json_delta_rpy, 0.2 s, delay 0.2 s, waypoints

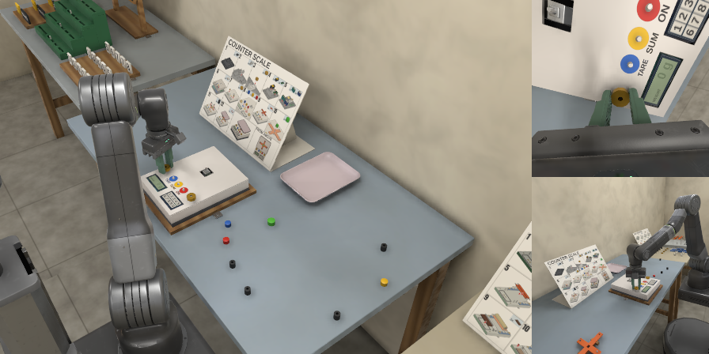R 345 428 73, 0 0 -100, -94 -34 0, 24. Base. Camera -113 -708 1050, 45 61 -65, 80 -60 -1

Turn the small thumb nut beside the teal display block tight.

{"arm": {"rotation": {"roll": -0.1, "pitch": -0.1, "yaw": -35.6}, "grip": 0.31}, "base": {"forward": 0.2, "left": -0.7, "turn_left": 0.0}}
